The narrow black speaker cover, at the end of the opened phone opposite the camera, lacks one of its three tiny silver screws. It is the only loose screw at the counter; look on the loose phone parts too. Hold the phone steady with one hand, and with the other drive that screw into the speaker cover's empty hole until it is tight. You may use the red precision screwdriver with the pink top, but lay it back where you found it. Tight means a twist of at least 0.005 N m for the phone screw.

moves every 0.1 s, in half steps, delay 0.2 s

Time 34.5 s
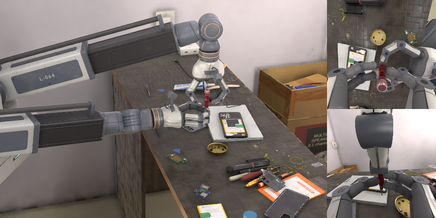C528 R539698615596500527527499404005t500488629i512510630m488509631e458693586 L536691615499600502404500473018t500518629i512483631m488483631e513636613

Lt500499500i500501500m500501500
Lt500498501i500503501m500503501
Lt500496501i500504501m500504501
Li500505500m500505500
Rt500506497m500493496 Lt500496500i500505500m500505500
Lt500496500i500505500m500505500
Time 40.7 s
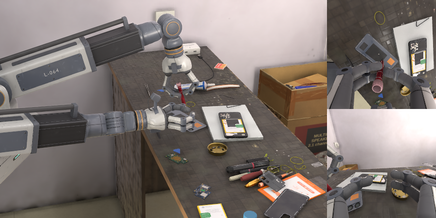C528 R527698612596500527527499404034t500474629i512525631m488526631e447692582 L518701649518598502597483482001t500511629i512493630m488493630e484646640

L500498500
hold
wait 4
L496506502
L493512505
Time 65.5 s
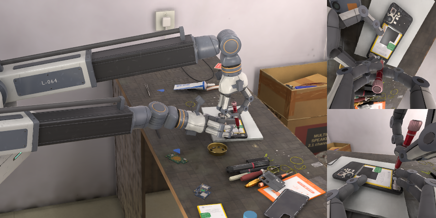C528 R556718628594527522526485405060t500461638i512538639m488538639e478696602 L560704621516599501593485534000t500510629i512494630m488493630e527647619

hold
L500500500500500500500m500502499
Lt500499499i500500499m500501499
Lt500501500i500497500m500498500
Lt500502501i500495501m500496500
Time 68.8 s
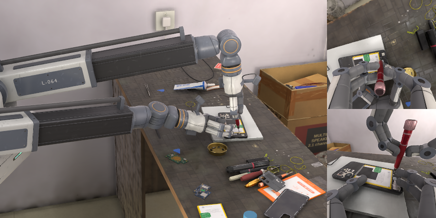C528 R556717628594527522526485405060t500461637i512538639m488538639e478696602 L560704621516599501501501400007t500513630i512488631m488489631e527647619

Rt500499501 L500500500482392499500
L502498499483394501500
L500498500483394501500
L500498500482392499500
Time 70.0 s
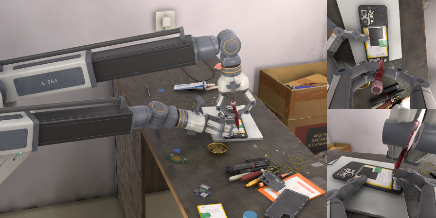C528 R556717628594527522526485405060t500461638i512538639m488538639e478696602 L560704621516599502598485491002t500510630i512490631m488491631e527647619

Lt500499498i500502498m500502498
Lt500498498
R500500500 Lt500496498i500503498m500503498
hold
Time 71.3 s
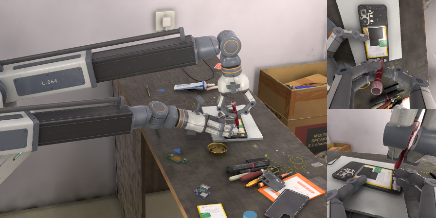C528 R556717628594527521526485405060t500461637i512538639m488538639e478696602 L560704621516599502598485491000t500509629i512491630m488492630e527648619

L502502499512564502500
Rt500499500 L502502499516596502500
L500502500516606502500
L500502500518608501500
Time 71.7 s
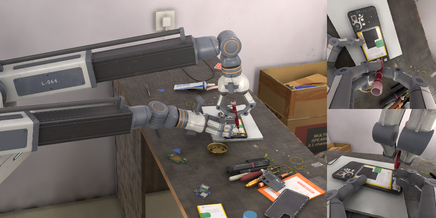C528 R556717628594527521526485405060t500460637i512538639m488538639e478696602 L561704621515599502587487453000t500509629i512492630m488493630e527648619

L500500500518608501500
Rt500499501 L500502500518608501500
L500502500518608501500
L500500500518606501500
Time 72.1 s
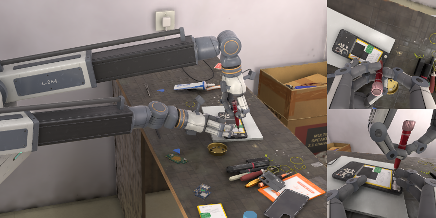C528 R556717628594527521526485405060t500461637i512538639m488538639e478696602 L560704621516599502529497404000t500509629i512492630m488493630e527648619

L502500499516606502500
L502502499516608502500
L501502502518608501500
L500500500518608501500
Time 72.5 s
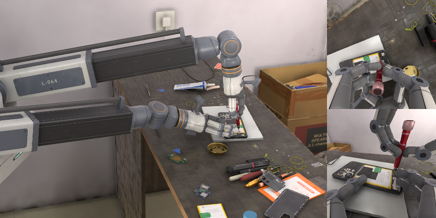C528 R556717628594527522526485405060t500461638i512538639m488538639e478696602 L561704621516599501454509412000t500509629i512492630m488493630e527648619

L500500500518608501500
Rt500499500 L500502500518608501500
L500502500518608501500
L500502500518606501500
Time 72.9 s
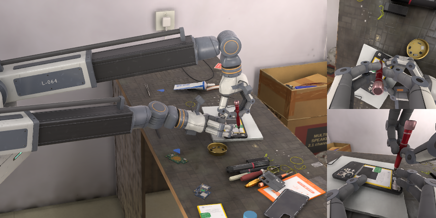C528 R556717628594527521526485405060t500461638i512538639m488538639e478696602 L560704621516599502403516481000t500509629i512492630m488493630e527648619

Rt500500499 L500500500518606501500
L501502502518608501500
L503502501519608503500
Rt500499500 L502502499519608503500
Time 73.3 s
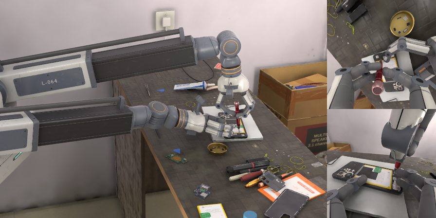C528 R556717628594527522526485405060t500461637i512538639m488538639e478696602 L560704621516599502413513548000t500509629i512492630m488493630e526648619

L500500500518608501500
Rt500499501 L500500500518608501500
L500502500518606501500
L500502500518606501500
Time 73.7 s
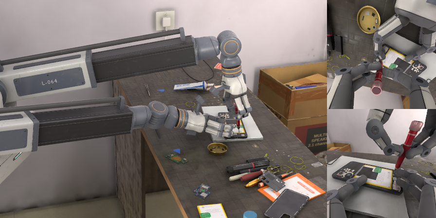C528 R556717628594527521526485405060t500461637i512538639m488538639e478696602 L561704621516599502472503596000t500509629i512492630m488493630e527648619

L500502500518608501500
L500500500519608503500
L500500500519608503500
R502502499 L502502499518608501500
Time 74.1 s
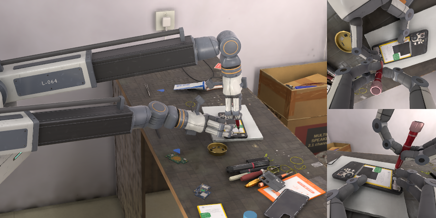C528 R556717628594527522526485405060t500461638i512538639m488538639e478696602 L560705621516599502547491588000t500509629i512492630m488493630e527648619

L502502499518608501500
L500500500513584501500
L500500500507542501500
hold
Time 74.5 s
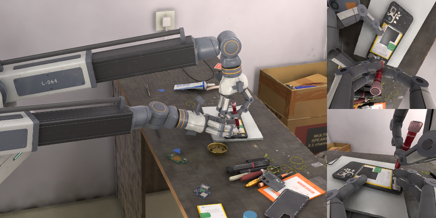C528 R556718628594527522526485405060t500461638i512538639m488538639e478696602 L561705621516599502593485533000t500509629i512492630m488493630e527648619

hold
L500500500500500500500t500498499
Lt500499500i500501500m500501500
Lt500502500i500499500m500498500
Lt500503500i500497500m500496500
Lt500503500i500497500m500496500
Lt500502501
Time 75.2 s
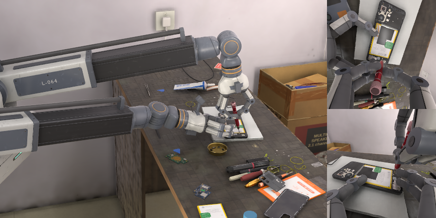C528 R556718628594527522526485405060t500461638i512538639m488538639e478696602 L560704621515599502595485528002t500510629i512491630m488492630e527648618

L500498500498492501500m500497501
L500498500493456499500
L501500502487418499500m500499500
L501500502482398499500m500501500
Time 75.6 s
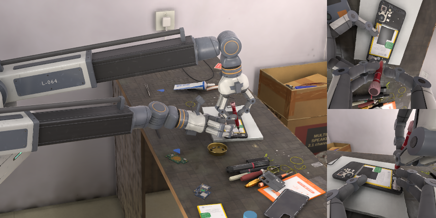C528 R556717628594527522526485405060t500461638i512538639m488538639e478696602 L560705621515599502593485534007t500513630i512488630m488488631e527648619

L500500500482394499500
L500498500482392499500
L502498499482392499500
L500498500482392499500
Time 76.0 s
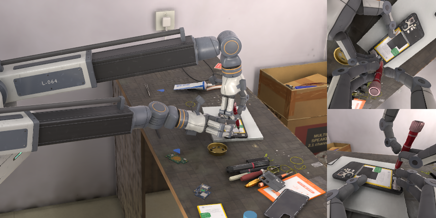C528 R556717628594527522526485405060t500461638i512538639m488538639e478696602 L560705621515599502547491588008t500513630i512488630m488488631e527648619

L500500500482394499500
L500500500482394499500
L500500500482392499500
L500498500482392499500
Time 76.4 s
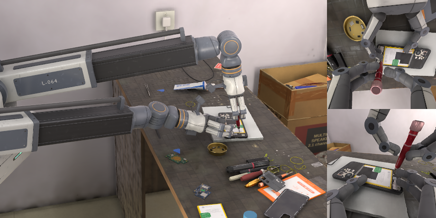C528 R556717628594527522526485405060t500461638i512538639m488538639e478696602 L561705621516599501471503596007t500513630i512488630m488488631e527648619

L500498500482392499500
L500500500482392499500
L500500500482392499500
L500500500482394499500
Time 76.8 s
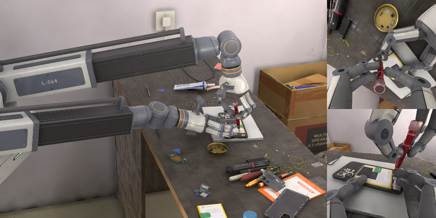C528 R556717628594527522526485405060t500461638i512538639m488538639e478696602 L561705621516599501408514538007t500513630i512488630m488488631e527648619

L500498500482394499500
L500498500482392499500
Rt500499500 L501500502482392499500
L500500500482392499500
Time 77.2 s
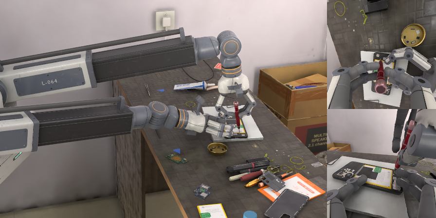C528 R556717628594527522526485405060t500461638i512538639m488538639e478696602 L561705621516599501406515471007t500513630i512488630m488488631e527648619

L500500500482392499500
L500498500482392499500
L500498500482394499500
L500500500482394499500
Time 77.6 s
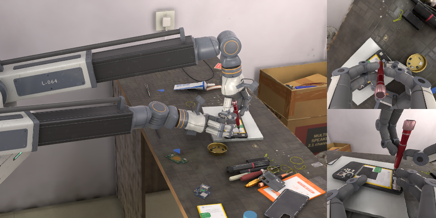C528 R556717628594527522526485405060t500461637i512538639m488538639e478696602 L561705621516599502454509411007t500513630i512488630m488488631e527648619

L500500500482392499500
L500500500482392499500
L500498500482392499500
L500498500482392499500
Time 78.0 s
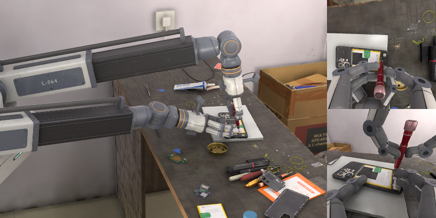C528 R556717628594527522526485405060t500461637i512538639m488538639e478696602 L560705621516599501530497405007t500513630i512488630m488488631e527648619

L500498500482392499500
L500500500482394499500
L502500499485400500500
L502500499489436500500
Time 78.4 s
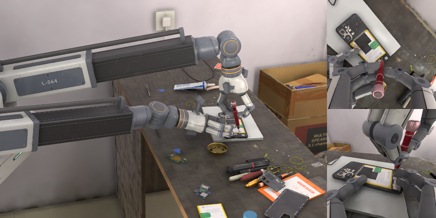C528 R556717628594527522526485405060t500461637i512538639m488538639e478696602 L560704621516599501588487454007t500513630i512488630m488488631e526648619

L500500500496474500500
hold
Lt500496500i500504500m500504500
Rt500499500 Lt500495500i500505500m500505500
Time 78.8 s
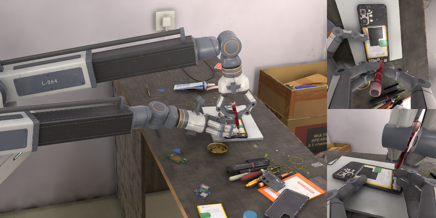C528 R556717628594527522526485405060t500461637i512538639m488538639e478696602 L560705621516599502598485491007t500513630i512488630m488488631e527648619

Lt500495500i500505500m500505500
Lt500501500i500505500m500500499
Rt500499500 Lt500499498i500501499m500502498
Rt500499500 Lt500497497i500502498m500503498
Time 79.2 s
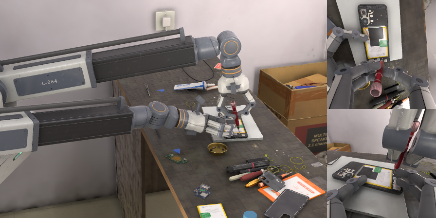C528 R556717628594527522526485405060t500461637i512538639m488538639e478696602 L560705621516599502598485491001t500510631i512492631m488491632e527648619

Rt500500501 Li500500499
Lm500502499
Lt500498499i500501499
R500502500t500499500
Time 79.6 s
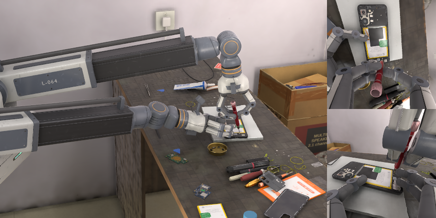C528 R556717628594527522526485405060t500461637i512538639m488538639e478696602 L560705621516599502598485491001t500510629i512492631m488492630e527648619

L502500499
hold
R500500500 L500500500m500502499
hold
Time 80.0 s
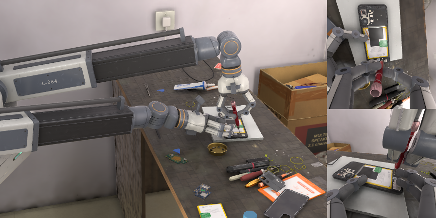C528 R556717628594527522526485405059t500461637i512538639m488538639e478696602 L561705621516599502598485491001t500510629i512492630m488492630e527648619

R500502500 Li500502499
Lt500497498
R500502500
hold
L500502500503516501500
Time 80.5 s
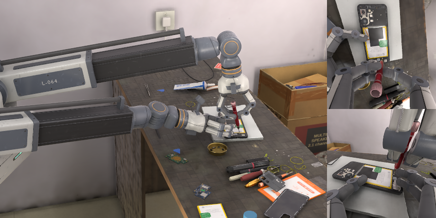C528 R556717628594527522526485405059t500461637i512538639m488538639e478696602 L561705621516599502598485491001t500510629i512492630m488492630e527648619

L501502502509556501500
L503502501515590500500
L502502499518606501500m500503499
Rt500498500 L499502498518608501500
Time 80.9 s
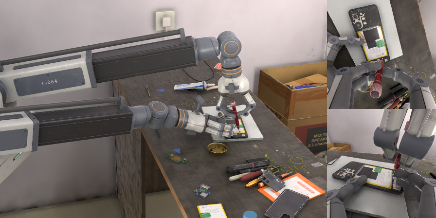C528 R556717628594527522526485405059t500461637i512538639m488538639e478696602 L561705621516599502584487448000t500510629i512492630m488492630e527648619

L500502500518608501500
L501500502518608501500
L501500502518608501500
L500502500518606501500
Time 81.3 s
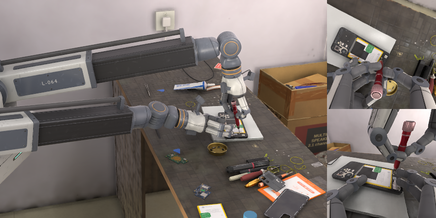C528 R556717628594527521526485405060t500461637i512538639m488538639e478696602 L561705621516599502532496405000t500510629i512492630m488492630e527648619

Rt500499500 L500502500518606501500
L502500499518608501500
L502500499518608501500
L500502500518608501500
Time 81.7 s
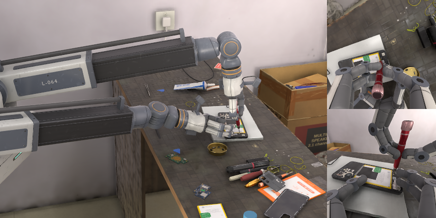C528 R556717628594527521526485405060t500461637i512538639m488538639e478696602 L561705621516599502448510415000t500510629i512492630m488492630e527649619

L500502500519608503500
L500502500519608503500
L502502499518608501500
L500502500516606502500
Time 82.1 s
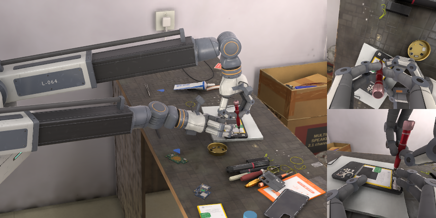C528 R556717628594527521526485405060t500461637i512538639m488538639e478696602 L561705621516599502407515468000t500510629i512492630m488493630e527649619

L500500500516606502500
L500502500518608501500
L500502500518608501500
L500500500519608503500
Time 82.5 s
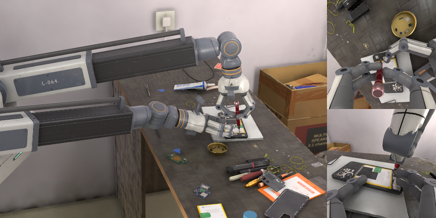C528 R556717628594527521526485405060t500461637i512538639m488538639e478696602 L561705621516599501411514544000t500509629i512492630m488493630e527649619

Rt500499501 L501500502518608501500
L502502499518608501500
L500502500518606501500
L500502500518608501500
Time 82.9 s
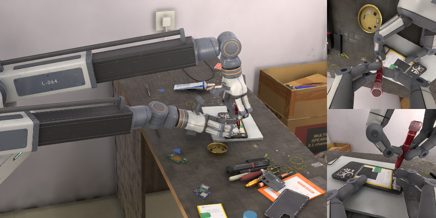C528 R556717628594527521526485405060t500461638i512538639m488538639e478696602 L561705621516599501468504595000t500509629i512492630m488493630e527649619

L501500502518608501500
L501500502519608503500
Rt500499500 L500502500519606503500
L502502499518606501500
